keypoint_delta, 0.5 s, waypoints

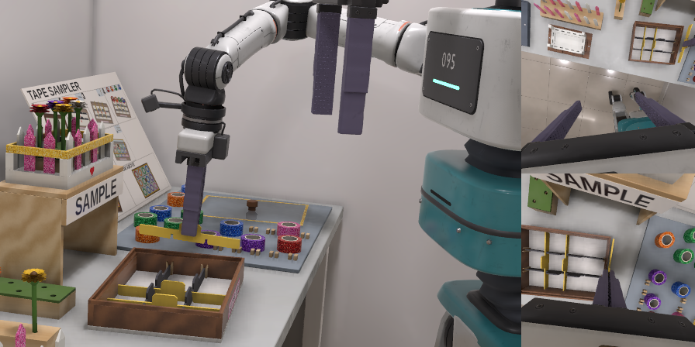R -90 372 1263, -6 100 3, 12 -2 99, 2. L 91 121 897, 0 100 0, -14 0 99, 128. Camera 458, 1 21 98, 100 -6 0

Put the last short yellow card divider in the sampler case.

R485508438496499500495500492 L500500500500500500500500500
